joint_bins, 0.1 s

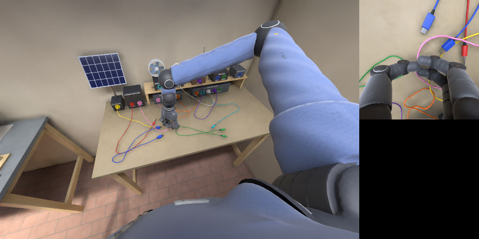R joints 98 31 -113 119 -68 -6 136, 637 -89 890, 5 3 -100, 77 64 6, 0, tips 0 -9 158, 15 5 160, -15 5 160. Torso joints 734. Base. Head -15 49. Camera 133 -25 1546, 63 -17 -76, -26 -97 0

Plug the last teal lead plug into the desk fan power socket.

136 130 128 129 127 136 127 0 128 128 128 128 128 128 128 128 128 121 128 128 128 128 128
